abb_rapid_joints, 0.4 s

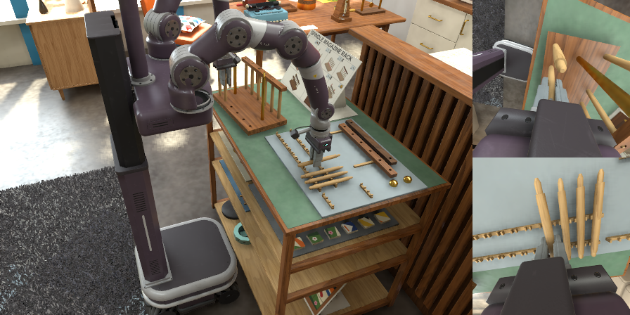R joints 9 53 38 66 0 21 -8, 481 -254 53, 2 0 -100, -1 -100 0, 14. L joints 25 26 44 104 1 6 71, 329 311 131, 0 0 -100, 99 12 0, 15. Torso joints 843. Base. Camera -145 -1156 908, 26 74 -62, 94 -34 -1
T_ROB_R: MoveAbsJ [8.8,53.0,38.1,66.5,-0.2,21.3,-8.3], vmax, fine, tool0;
T_ROB_R: g_MoveTo 13.8;
T_ROB_L: MoveAbsJ [24.6,26.1,43.9,104.0,0.9,6.0,71.3], vmax, fine, tool0;
T_ROB_L: g_MoveTo 14.6;
Set_torso [843.0];
Set_base [0.0,0.0,0.0];

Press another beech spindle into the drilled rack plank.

T_ROB_R: MoveAbsJ [6.3,36.3,49.4,78.9,-2.9,-2.3,-4.4], vmax, fine, tool0;
T_ROB_R: g_MoveTo 0.0;
T_ROB_L: MoveAbsJ [23.2,25.4,44.0,104.7,1.5,5.9,72.2], vmax, fine, tool0;
T_ROB_L: g_MoveTo 33.7;
